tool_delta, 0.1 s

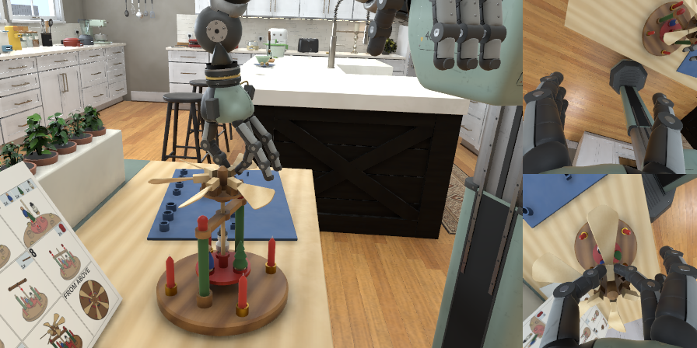R -44 243 723, 11 99 4, 92 -8 -38, 8, tips 0 -14 144, 23 78 145, 0 12 147, -23 79 145. L 154 15 436, 0 100 0, -27 0 96, 126, tips 0 76 145, 23 -74 147, 0 -74 147, -23 -74 147. Base. Camera 493, 1 34 94, 100 -3 0

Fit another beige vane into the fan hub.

R500500500500500500501t500499500i500500500m500500499r500500500 L500500500500500500500 B500500500
